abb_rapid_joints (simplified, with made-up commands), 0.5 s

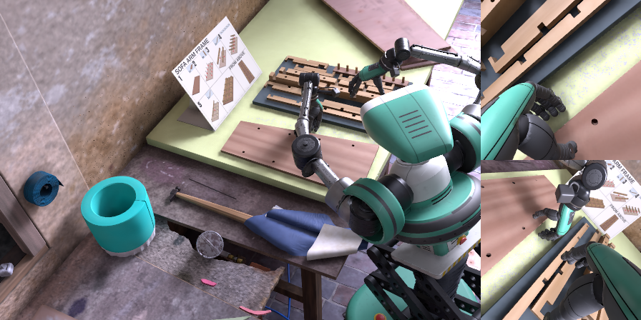R joints 151 75 -100 119 106 -71 8, 517 -217 193, 0 0 -100, 78 62 0, 96, tips 15 -12 123, 21 104 125, 4 106 125, -13 107 122, -28 103 103. L joints 117 -2 -81 48 87 -96 -17, 625 -33 71, -22 51 -83, -33 76 56, 48, tips 15 -15 124, 21 -78 126, 4 -78 125, -13 -79 121, -27 -81 109. Torso joints 61. Base. Camera -474 965 1445, 60 -36 -71, -61 -78 -12
T_ROB_R: MoveAbsJ [150.6,75.3,-100.4,118.8,105.9,-71.0,7.6], v10, fine, tool0;
T_ROB_R: g_MoveTo 96.0;
T_ROB_R: Set_thumb [15.4,-12.4,122.7];
T_ROB_R: Set_index [20.9,104.4,124.7];
T_ROB_R: Set_middle [4.0,106.1,125.5];
T_ROB_R: Set_ring [-12.5,106.7,121.7];
T_ROB_R: Set_little [-28.0,103.2,102.9];
T_ROB_L: MoveAbsJ [116.8,-2.1,-80.6,47.8,86.7,-95.8,-16.7], v10, fine, tool0;
T_ROB_L: g_MoveTo 47.8;
T_ROB_L: Set_thumb [15.2,-15.2,124.0];
T_ROB_L: Set_index [21.0,-77.7,125.6];
T_ROB_L: Set_middle [4.1,-78.4,125.1];
T_ROB_L: Set_ring [-13.0,-78.7,121.2];
T_ROB_L: Set_little [-27.2,-80.6,109.1];
Set_torso [60.5];
Set_base [0.0,0.0,0.0];

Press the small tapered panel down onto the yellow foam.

T_ROB_R: MoveAbsJ [149.5,67.7,-100.3,125.3,101.2,-66.5,21.9], v150, fine, tool0;
T_ROB_R: g_MoveTo 72.0;
T_ROB_R: Set_thumb [15.4,5.8,124.2];
T_ROB_R: Set_index [20.9,91.8,125.9];
T_ROB_R: Set_middle [4.0,88.9,125.5];
T_ROB_R: Set_ring [-12.5,89.6,121.8];
T_ROB_R: Set_little [-27.8,87.0,109.4];
T_ROB_L: MoveAbsJ [123.2,3.3,-83.0,51.4,92.9,-94.7,-12.3], v150, fine, tool0;
T_ROB_L: g_MoveTo 34.4;
T_ROB_L: Set_thumb [15.3,-21.7,124.1];
T_ROB_L: Set_index [21.0,-70.1,125.6];
T_ROB_L: Set_middle [4.1,-70.6,125.1];
T_ROB_L: Set_ring [-13.0,-71.5,121.2];
T_ROB_L: Set_little [-27.2,-72.7,109.0];
Set_base [0.2,0.1,0.0];
